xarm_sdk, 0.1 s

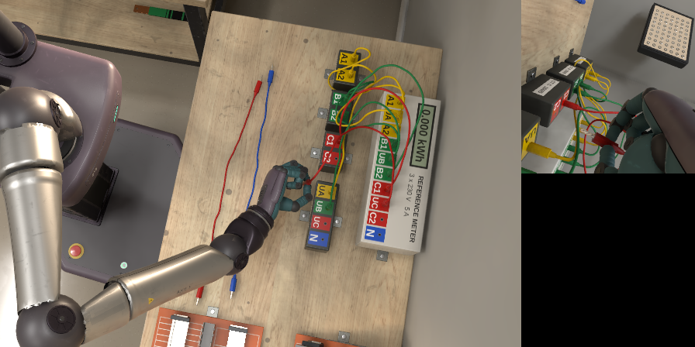R 553 81 151, 82 44 -35, -46 89 5, 0, tips 18 37 105, 19 56 107, 6 45 63, -10 42 56, -22 42 51. Base. Camera 540 -175 1435, -7 19 -98, 96 28 -2
arm.set_servo_cartesian([553.3, 81.3, 151.2, 171.9, 69.2, -160.4])
arm.set_gripper_position(0)
arm.move_thumb(18.3, 37.0, 105.3)
arm.move_index(18.6, 56.2, 107.5)
arm.move_middle(6.3, 45.2, 62.7)
arm.move_ring(-10.0, 42.1, 56.0)
arm.move_little(-22.0, 42.2, 50.9)
base.move(0.0, 0.0, 0.0)

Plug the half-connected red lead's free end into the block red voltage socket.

arm.set_servo_cartesian([603.4, 37.5, 150.2, 178.0, 79.6, -143.0])
arm.move_thumb(21.6, 61.5, 87.5)
arm.move_index(24.6, 32.3, 88.9)
arm.move_middle(6.3, 44.4, 63.2)
arm.move_ring(-10.5, 41.7, 56.6)
arm.move_little(-21.7, 42.2, 50.8)
base.move(-0.1, 0.0, 0.0)
